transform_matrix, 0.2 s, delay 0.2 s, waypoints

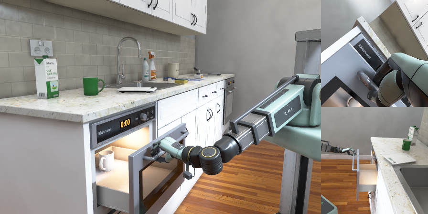R 629 -103 221, 30 -74 -61, 46 -45 77, 3, tips 16 37 123, 21 53 124, 6 57 125, -12 59 121. Camera 930 775 579, -34 -93 -17, -94 34 0
matrix: 0.838 0.457 0.298 0.629 0.506 -0.448 -0.737 -0.103 -0.203 0.769 -0.607 0.221; gripper: 0.003; thumb: 0.016 0.037 0.123; index: 0.021 0.053 0.124; middle: 0.006 0.057 0.125; ring: -0.012 0.059 0.121

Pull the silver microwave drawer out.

matrix: 0.840 0.453 0.300 0.577 0.506 -0.452 -0.735 -0.051 -0.197 0.769 -0.608 0.223; gripper: 0.000; thumb: 0.021 0.073 0.102; index: 0.019 0.031 0.112; middle: 0.005 0.043 0.118; ring: -0.011 0.052 0.118
